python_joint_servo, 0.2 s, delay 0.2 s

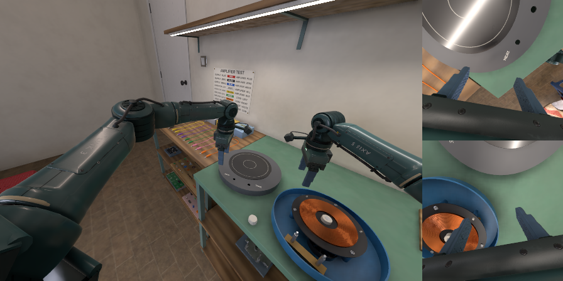R joints 82 20 -71 60 -105 100 -52, 592 -154 106, -1 -1 -100, 100 -1 -1, 80. L joints 99 20 -107 59 104 -84 -53, 594 154 108, -1 1 -100, -100 0 1, 80. Torso joints 328. Base. Camera 114 32 480, 80 30 -51, 35 -94 0
right.servo_j([1.430, 0.347, -1.244, 1.041, -1.830, 1.753, -0.913])
right.gripper.move(0.080)
left.servo_j([1.733, 0.345, -1.860, 1.025, 1.821, -1.464, -0.926])
left.gripper.move(0.080)
torso.move(0.328)
base.move(0.000, 0.000, 0.000)

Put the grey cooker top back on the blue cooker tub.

right.servo_j([1.431, 0.343, -1.244, 1.035, -1.831, 1.753, -0.915])
left.servo_j([1.733, 0.347, -1.860, 1.026, 1.821, -1.463, -0.928])
base.move(0.012, 0.021, -0.018)
